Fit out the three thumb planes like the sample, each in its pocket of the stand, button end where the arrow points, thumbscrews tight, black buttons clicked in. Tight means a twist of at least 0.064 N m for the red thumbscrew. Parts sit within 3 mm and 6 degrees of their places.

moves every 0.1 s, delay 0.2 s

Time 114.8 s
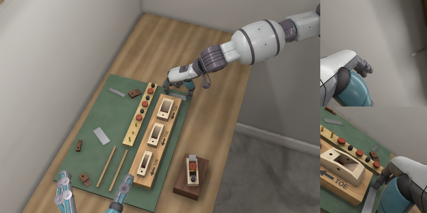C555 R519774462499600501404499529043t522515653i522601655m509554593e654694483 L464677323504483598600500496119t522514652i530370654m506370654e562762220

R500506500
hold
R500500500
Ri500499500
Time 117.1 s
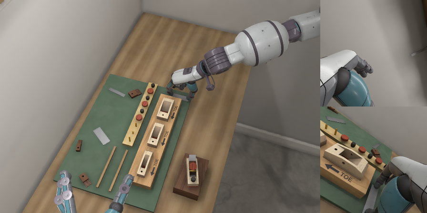C555 R523775461499600501404499529031t521527653i522603655m509554593e657692483 L464677323504483598600500496119t522514652i530370654m506370654e562762220

R500500500i499500500
hold
Rt500499500i500499500
Rt500501500i500496500m500500497
Ri501496500m500500496
Rt500499500m500500497
Rt500493500i500498500m500500501
Rt500488500m500500503
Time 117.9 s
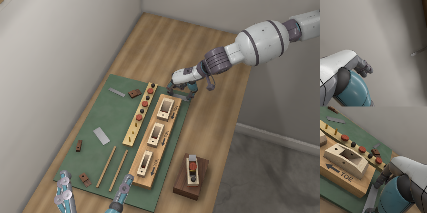C555 R523775461499600500404499529031t521528653i521603655m509554590e657692483 L464677323504483598600500496119t522514652i530370654m506370654e561762220

R500501500t501488500
Rt500490500
Rt500496500
Rt500499500
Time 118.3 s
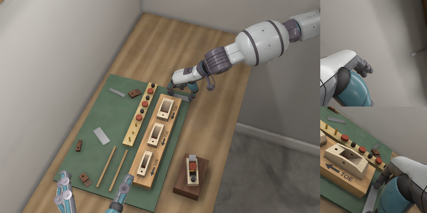C555 R523775461499600500404499529041t521517653i521601655m509554593e657692483 L464677323504483598600500496119t522514652i530370654m506370654e562762220

hold
R500498500
R500496500
R500489501
R500483500
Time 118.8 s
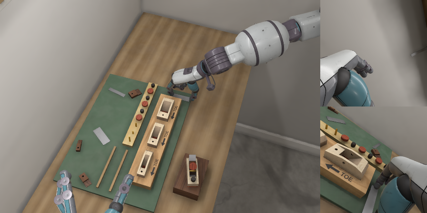C555 R523775461499600501404499529043t522514653i521601655m509554593e657692483 L464677323504483598600500496119t522514652i530370654m506370654e561762220

R500485500
hold
R500499500
R500500500
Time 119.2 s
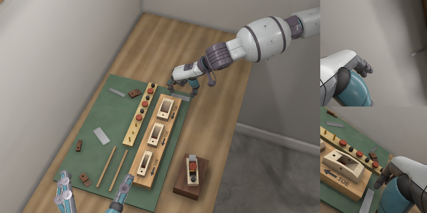C555 R523770461499600501404499529043t522514653i521601655m509554593e658690483 L464677323504483598600500496119t522514652i530370654m506370654e562762220

hold
Rt500498500i500503500
Rt500491501i500512501
Rt500481501i500521500
Rt501480500i501522499
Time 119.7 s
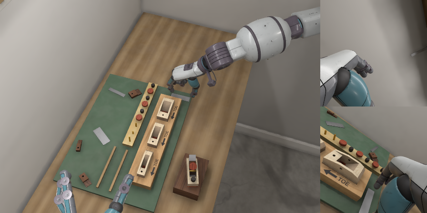C555 R523769461499600501404499529045t521514653i521603655m509554593e658690483 L464677323504483598600500496119t522514652i530370654m506370654e562762220

Rt500481497i501515497
Ri501508498
Ri500504499
hold
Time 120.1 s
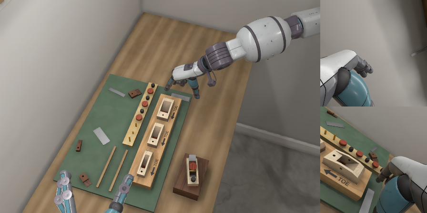C555 R523769461499600501404499529079t522490653i522625654m509554593e658690483 L464677323504483598600500496119t522514652i530370654m506370654e562762220

hold
hold
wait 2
R496494496502500500500t500508502i499497501
R492487491504499500500t500512501i499494501
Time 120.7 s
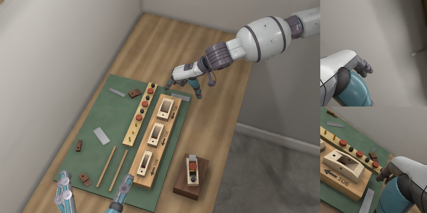C555 R523769461499600501404499529085t521486652i522628653m509554593e658690483 L464677323504483598600500496119t522514652i530370654m506370654e562762220

R484476483508498499500t500514501i500491501
R479468477511497499500t500512500i500490500
R474463472514497498500t500511500i500493499
R473466470515497498500t500511500i500496498
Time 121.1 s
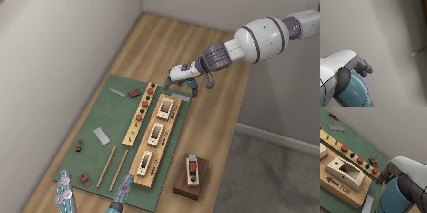C555 R516759454499599512404496526062t522502653i521614656m509554593e651693483 L464677323504483598600500496119t522514652i530370654m506370654e562762220

R470475468516496498500t500510497i500496499e446522493
R468484466517496497500t501511490i500494500e440523489
R466492464519496497500t502511484i500491496e435526484
R466498462519496497500t502509483i501489490e433526479
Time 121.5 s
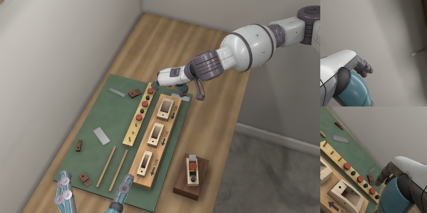C555 R506750444501595531402494521047t522515650i521609655m509554593e631702480 L464677323504483598600500496119t522514652i530370654m506370654e562762220

R466502461519496496500t501507489i502490485e433524476
R465502462519496496500t501507495i503491484e434519472
R465505463519496496500t500509499i502491490e436515469
R466509463519496496500t500511499i502491495e440513467
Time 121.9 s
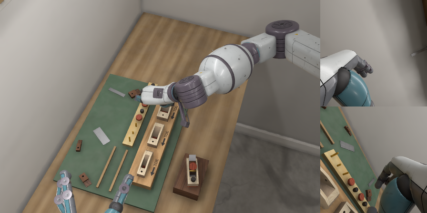C555 R492749429503584555401494514029t524526634i524594640m509554593e604711471 L464677323504483598600500496119t522514652i530370654m506370654e561762220

R467517463519496496500t500506499i501490499e443513464
R467524464519496496500t500502500i501489500e448512462
R471529468517497496500t500502500i500495500e456512462
R476528473514497497500t500505500i500495500e466511466
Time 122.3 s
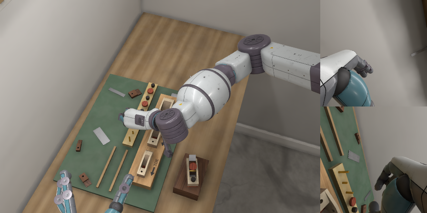C555 R478754416504566575400497508014t524535633i526582635m509554593e581717456 L464677323504483598600500496119t522514652i530370654m506370654e561762220

R484523482509498498500t500497499i500498499e479508477
R492516491504499499500t501501498i501493497m500500497
R498508498t500499500i500498500m500500501
R500503500500499500500t500502501m500500501
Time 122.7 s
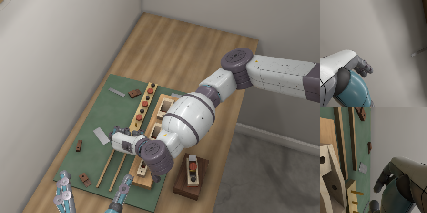C555 R471763408505555584400500506011t524535632i526577634m509554592e570720446 L464677323504483598600500496119t522514652i530370654m506370654e562762220

Rt500503501
Rt500504499i500497499m500500499
Rt501509497i502492497m500499496
Rt500501500i500501500m499500500
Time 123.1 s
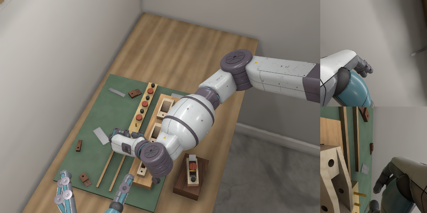C555 R471764408505554584400500505006t524539633i526576635m509554593e571720446 L464677323504483598600500496119t522514652i530370654m506370654e562762220

Rm500500501
hold
hold
hold
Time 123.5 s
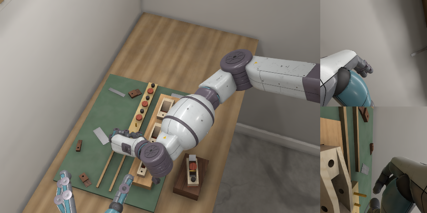C555 R471764408504555584400500505005t524540633i527576635m509554592e571720446 L464677323504483598600500496119t522514652i530370654m506370654e562762220

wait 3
R501505499
R502510498
R502513497
R501512498
R501510499
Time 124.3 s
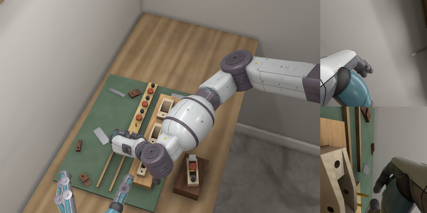C555 R472767407505555584400500505006t524540633i527577635m509554592e571722445 L464677323504483598600500496119t522514652i530370654m506370654e562762220

R501507500
hold
R500501500
hold
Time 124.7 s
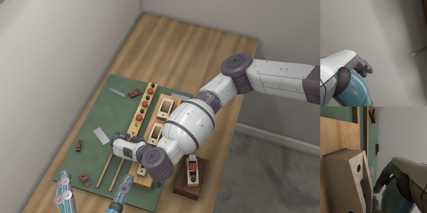C555 R472770407505554584400500505006t524540633i527577635m509554592e572723444 L464677323504483598600500496119t522514652i530370654m506370654e562762220

hold
Rt500504500i500497500
Rt500506500i500496500
hold
Ri501496500
Rt500502500i501496500
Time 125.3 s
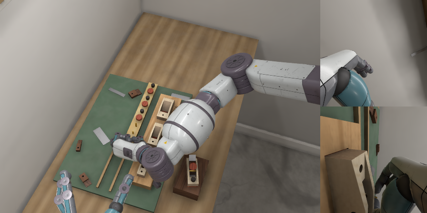C555 R472770407504555584400500505000t524544633i527574635m509554592e572723444 L464677323504483598600500496119t522514652i530370654m506370654e562762220

Rt500502500i501496500
Rt500503500i500496500
Rt500503500i500496500
Rt500504500i500496500
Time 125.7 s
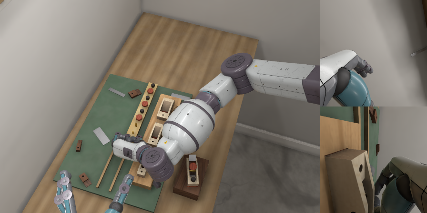C555 R472770407504555584400500505000t524546633i528569635m509554592e572723444 L464677323504483598600500496119t522514652i530370654m506370654e562762220

Rt500501499i500498499
Rt501507496i501493496m500500497
Rt502512492i503488492m500499496
Rt502515492i503487492
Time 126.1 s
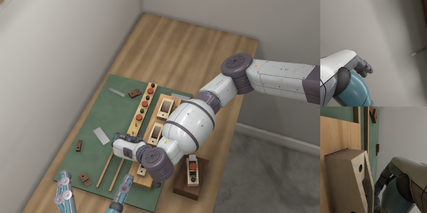C555 R472770407504555584400500505000t524547634i527568636m509554592e572723444 L464677323504483598600500496119t522514652i530370654m506370654e562762220

Ri502486491m500500496
Rm500500496
Rm500500496
Rm500500496
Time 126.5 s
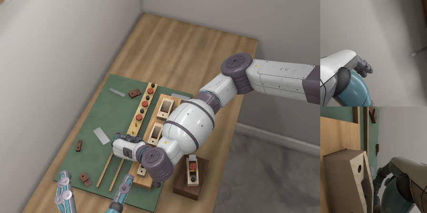C555 R472770407504555584400500505000t524548633i532567635m509554586e572723444 L464677323504483598600500496119t522514652i530370654m506370654e562762220

R501500500
R501499500t502515491m500500496
R500497501
R500495503
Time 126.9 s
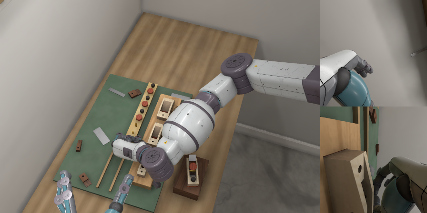C555 R472770407504555584400500505000t524548634i531567635m509554583e572723444 L464677323504483598600500496119t522514652i530370654m506370654e562762220

R501491504t503515491m500502498
R501488504
R501485506499500499500
R501484507497499498500t503513492i499488493m500501499e501489510
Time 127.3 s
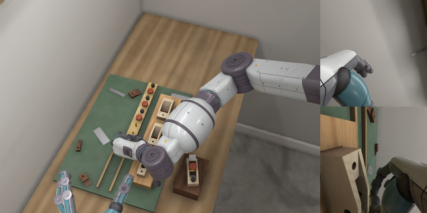C555 R472768408504555584400500505000t525548634i532567635m509555579e572722445 L464677323504483598600500496119t522514652i530370654m506370654e562762220

R502485508495497495500t503509494i498491495
R503490511492495491500t503509495
R505494514489494489500t501508497i496494497
R505496515487493488500t502509496i500491495
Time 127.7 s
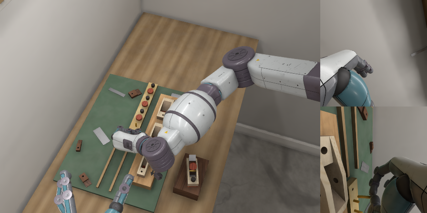C555 R473761411505559580400507501000t524551631i530564634m509556578e574718451 L464677323504483598600500496119t522514652i530370654m506370654e561762220

R506498515487492488500t502511495i501489494
R505497516487492489500t503512494i502488493
R505498516486492489500t503513494i500488493
R505498516486491489500e517485518
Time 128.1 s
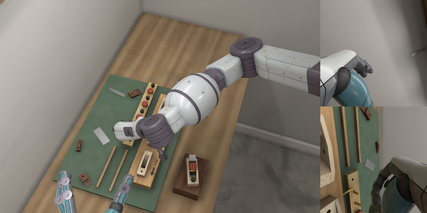C555 R475761417508571570403523487000t523552632i532564634m509556578e581713459 L464677323504483598600500496119t522514652i530370654m506370654e562762220

R506499516486490489500t504509496i502491495m500501498
R506500516485490490500t503505497i502495497m500501497
R505501516485490491500t502500500i500500499m500501497
R505501516486490491500t501498500i497502500m500499501
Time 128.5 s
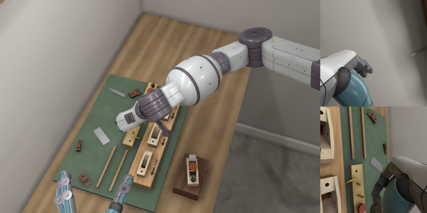C555 R477760422510581558410532472000t523552632i531564635m509557577e588708465 L464677323504483598600500496119t522514652i530370654m506370654e562762220

R505501516486490492500m500498505
R505501516485489492500m500498507
R506502516485489492500m500499506
R505501516485489493500m500500504
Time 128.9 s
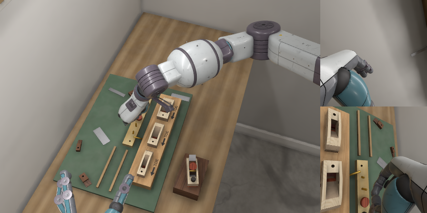C555 R480761427513589543419535452000t523549632i529566635m509555579e593705469 L464677323504483598600500496119t522514652i530370654m506370654e562762220

R505502516485489494500m500500503
R505502517486489494500i500499500
R506504517486488494500
R505504516485488495500
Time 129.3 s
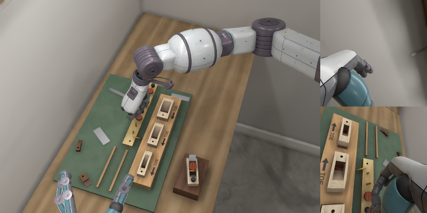C555 R482762433515595527432530433000t523549632i528566635m509555584e596704471 L464677323504483598600500496119t522514652i530370654m506370654e562762220

R505505516485488496500t500501500
R505505516486488496500
R506506516486488497500t501502500
R505505515486488497500
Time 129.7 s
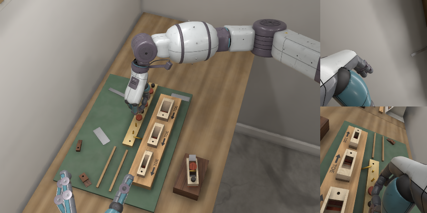C555 R485763440518598508449516416000t523549632i528566635m509555585e595706470 L464677323504483599600500496119t522514652i530370654m506370654e562762220

R507507512487490498500i500499499
R508508508490492499500
R509509504494495499500
R507508501e502500501
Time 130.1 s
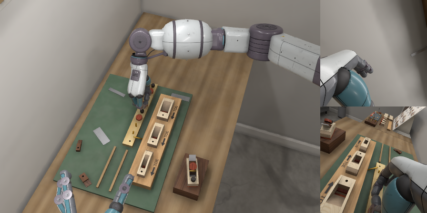C555 R487766444520598494461502408000t523550633i528566635m509555585e593709467 L464677323504483599600500496119t522514652i530370654m506370654e562762220

R505505499
hold
hold
hold
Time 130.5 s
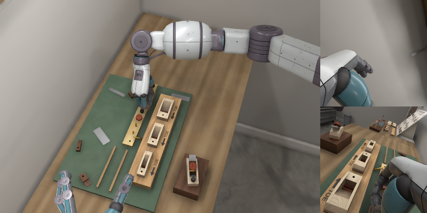C555 R490768444521597491464499407000t523550633i528566635m509555585e594709468 L464677323504483598600500496119t522514652i530370654m506370654e561762220

R499499499501502499500
R499498498503505498500t501498500i500502500m500499502
R498495496506509497500t500492500i499508500m500499506
R497493494509513496500t501489501i499511500m500500507
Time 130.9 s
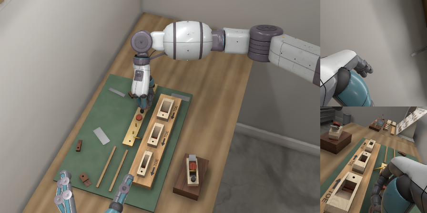C555 R489768444522597492461501408000t523549633i528567635m509555585e594709468 L464677323504483598600500496119t522514652i530370654m506370654e562762220

R496492493511515496500t500491500m500500506
R496492493511516496500t500495500
R496491493511516496500m500500501
R495491493511516496500i499500500
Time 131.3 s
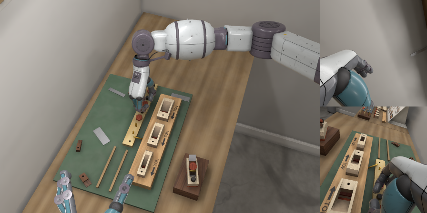C555 R488765442528596501444517419006t524539633i527577635m509554593e596706470 L464677323504483598600500496119t522514652i530370654m506370654e562762220

R496492493512515497500t500501500
R496492493512515498500
R496492493513515498500
R496495492513515498500
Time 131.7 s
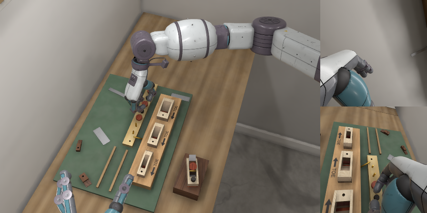C555 R487761439534594510429532437006t524539633i526577635m509554593e595702471 L464677323504483598600500496119t522514652i530370654m506370654e562762220

R495497492513515498500e491491499
R495499493513515499500
R496499493514515499500
R496500493514514500500
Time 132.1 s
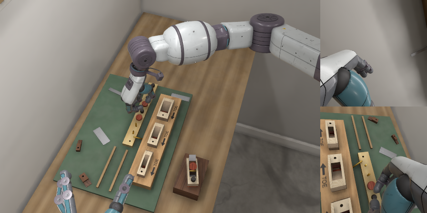C555 R485760437540590518419544461006t524540633i526577635m509554593e592699471 L464677323504483598600500496119t522514652i530370654m506370654e562762220

R496499492514514500500
R496499493514514500500
R495500492515513500500
R495500492515513501500
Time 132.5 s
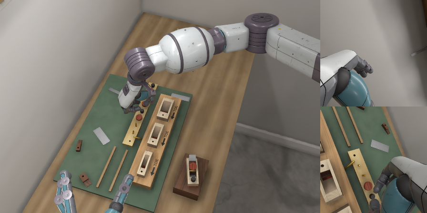C555 R484759434545585526414549488006t524540633i526577635m509554593e586698468 L464677323504483598600500496119t522514652i530370654m506370654e562762220

R496500492516513501500
R496500493516513501500
R496500493516512501500
R496501493516512502500
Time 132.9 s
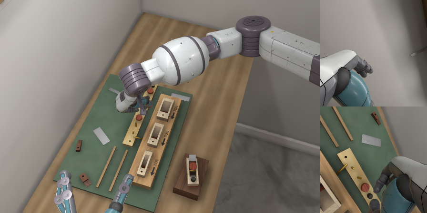C555 R482759432550579535413547516006t524540633i526577635m509554593e578699464 L464677323504483598600500496119t522514652i530370654m506370654e562762220

R496502492516512502500e477500484
R496504492516512502500e476500482
R496505493517511502500
R496505492517510503500
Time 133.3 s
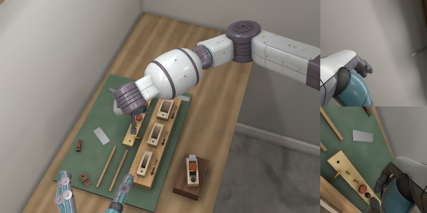C555 R481760429554573542417538541006t524540633i526577635m509554593e569699457 L464677323504483598600500496119t522514652i530370654m506370654e562762220

R496506492517510503500
R496506492517510503500e473494478
R496506492517510503500e465470479
R496506493517509503500e460454476
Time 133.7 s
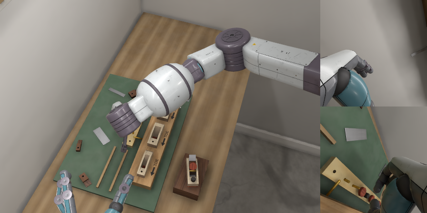C555 R479762426559563550425520563006t524540633i526577635m509554593e560700449 L464677323504483598600500496119t522514652i530370654m506370654e562762220

R496507494516508504500e462457472
R497509495513507504500e469470471
R498510497508505502500e480486479
R498507499504503501500e490496488
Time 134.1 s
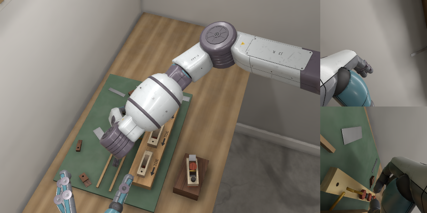C555 R478765424561556556431503572006t524540633i526577635m509554593e545684438 L464677323504483598600500496119t522514652i530370654m506370654e562762220

R500506500e496501495
R500501500
hold
R500500500500500500500
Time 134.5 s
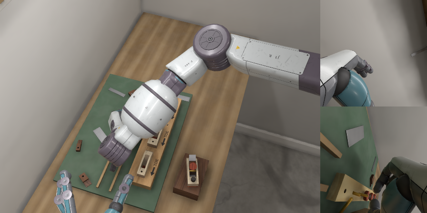C555 R478767424562554556433500574006t524540633i526577635m509554593e542683435 L464677323504483598600500496119t522514652i530370654m506370654e561762220

R500501499
R500505499
R500509498e497499495
R500511498e495497493
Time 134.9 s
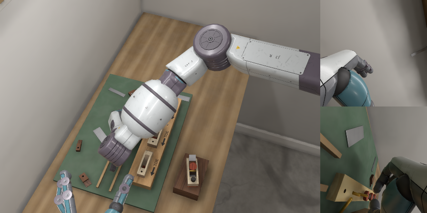C555 R478767423562554556433500574006t524540633i526577635m509554593e542683434 L464677323504483598600500496119t522514652i530370654m506370654e562762220

R499509498e495496494
R500509498e497500496
R500507499
hold
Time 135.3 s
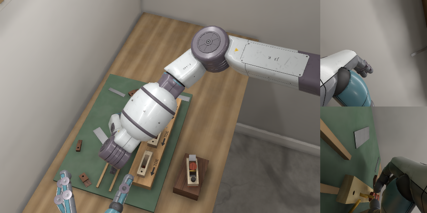C555 R478772423563554556433500574006t524540633i526577635m509554593e540683432 L464677323504483598600500496119t522514652i530370654m506370654e562762220

hold
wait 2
Rt500503500i500497500
Rt500504500i500495500
hold
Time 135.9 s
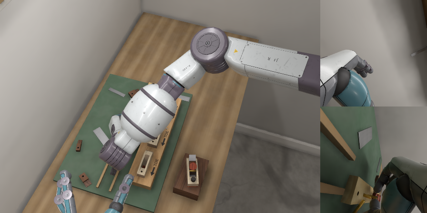C555 R478772423562554556433500574006t524540633i526577635m509554593e540683431 L464677323504483598600500496119t522514652i530370654m506370654e561762220

Rt500503500i500495500
Rt500503500i500495500
hold
Rt500503500i500495500
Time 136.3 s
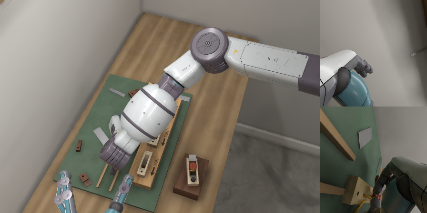C555 R478772423562554556433500574000t524544633i527572635m509554593e540683431 L464677323504483598600500496119t522514652i530370654m506370654e561762220

Rt500503500i500496500
Rt500504500
Rt501501499i501498498
Rt502506496i502492495m500500497
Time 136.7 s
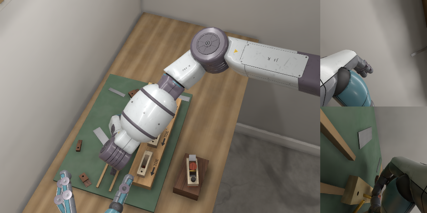C555 R478772423562554556433500574000t524547633i527567636m509554593e540683431 L464677323504483598600500496119t522514652i530370654m506370654e561762220

Rt502512493i503487492m500499496
Rt502514492i503486491
Ri503485491m500500496
Rm500500496
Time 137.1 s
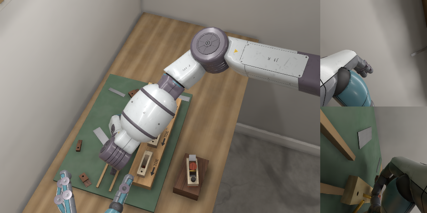C555 R478772423562554556433500574000t524547633i528567636m509554590e540683431 L464677323504483598600500496119t522514652i530370654m506370654e562762220

Rm500500496
Rt502515492m500500496
R501499500
R501498500m500500496e498493500
